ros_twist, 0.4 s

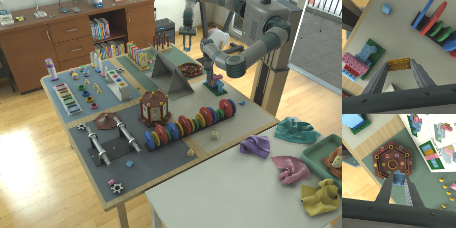R 457 -322 974, 0 0 -100, 89 -46 0, 31. L 439 114 943, -13 9 -99, 56 83 1, 63. Base. Camera 1175 1615 2024, -22 -74 -64, -96 29 0

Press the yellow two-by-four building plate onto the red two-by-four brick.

right_twist: {linear: {x: 0.001, y: -0.002, z: -0.001}, angular: {x: 0.00, y: 0.00, z: 0.00}}
right_gripper: {position: 0.000}
left_twist: {linear: {x: -0.140, y: -0.238, z: -0.021}, angular: {x: 0.00, y: 0.01, z: -1.17}}
left_gripper: {position: 0.053}
cmd_vel: {linear: {x: 0.000, y: 0.000}, angular: {z: 0.000}}
